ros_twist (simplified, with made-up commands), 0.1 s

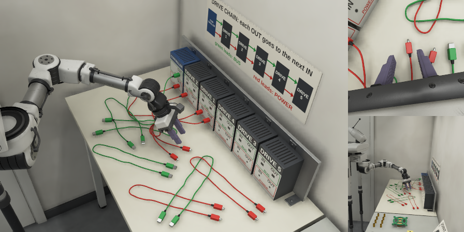R 782 40 62, 39 -34 -86, -66 -75 0, 44. Base. Camera 337 -820 1053, 32 66 -68, 90 -43 1

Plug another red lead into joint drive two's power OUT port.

twist: {linear: {x: -0.006, y: -0.002, z: -0.005}, angular: {x: 0.00, y: -0.02, z: -0.04}}
gripper: {position: 0.044}
cmd_vel: {linear: {x: 0.000, y: 0.000}, angular: {z: 0.00}}
